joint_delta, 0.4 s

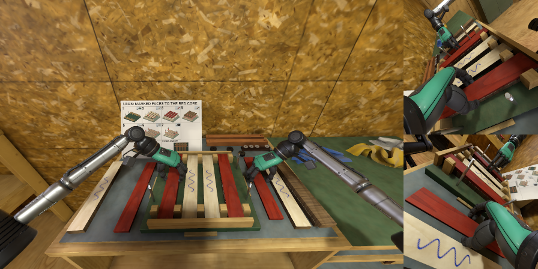R joints 54 45 -43 74 95 -86 -75, 523 -247 407, 0 0 -100, -2 100 0, 52, tips 15 13 124, 23 80 125, 6 80 125, -10 40 66, -21 39 60. L joints 55 39 -46 91 89 -81 -51, 499 113 448, 0 -2 -100, -3 100 -2, 41, tips 15 -19 124, 24 -75 125, 6 -75 125, -10 -43 56, -22 -42 50. Torso joints 273. Base. Head 0 26. Camera 134 0 870, 85 0 -52, 0 -100 0

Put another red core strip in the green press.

R499500500500500501499479t500505500i500495500m500495500r500500500l500500500 L500500500500500501500496t500501500i500499500m500499500r500500500l500500500
